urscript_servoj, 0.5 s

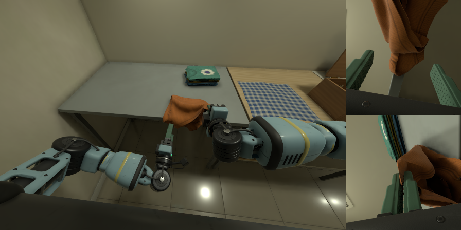R joints 114 35 -106 126 1 -88 13, 565 -114 905, 95 3 -31, -31 0 -95, 4. L joints 84 22 -110 108 -46 -94 17, 507 46 789, 99 -9 5, 5 -1 -100, 84. Torso joints 356. Base. Head 6 49. Camera 209 8 1254, 66 7 -75, 10 -99 0
servoj([1.9817, 0.6114, -1.8420, 2.2053, 0.0249, -1.5438, 0.2206]) # right
rq_move(246) # right
servoj([1.4728, 0.3913, -1.9182, 1.8846, -0.8049, -1.6427, 0.3043]) # left
rq_move(61) # left
set_torso([0.356])
set_base([0.000, 0.000, 0.0000])
set_head([0.1003, 0.8511])

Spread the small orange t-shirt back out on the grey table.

servoj([1.9821, 0.6118, -1.8417, 2.2055, 0.0266, -1.5430, 0.2203]) # right
rq_move(248) # right
servoj([1.4698, 0.3347, -1.8812, 1.8042, -0.7719, -1.6005, 0.3033]) # left
rq_move(47) # left
